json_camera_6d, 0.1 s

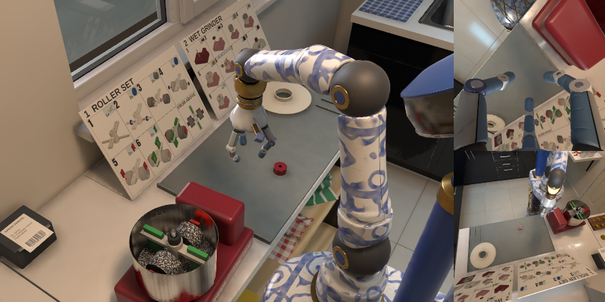R 52 -2 1271, -1 74 67, -96 -19 20, 56, tips 0 -36 146, 31 18 147, -32 18 146. Base. Camera 1961, 1 -74 -67
{"arm": {"position": [0.052, -0.002, 1.271], "rotation": [-0.278, 0.641, -0.715, -0.960, -0.192, 0.202], "gripper": 0.056, "thumb": [0.000, -0.036, 0.146], "index": [0.031, 0.018, 0.147], "middle": [-0.032, 0.018, 0.146]}, "base": [0.000, 0.000, 0.000]}

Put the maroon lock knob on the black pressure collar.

{"arm": {"position": [0.081, -0.017, 1.314], "rotation": [-0.244, 0.654, -0.716, -0.970, -0.171, 0.175], "gripper": 0.056, "thumb": [0.000, -0.035, 0.146], "index": [0.031, 0.018, 0.147], "middle": [-0.032, 0.018, 0.146]}, "base": [0.000, 0.000, 0.000]}
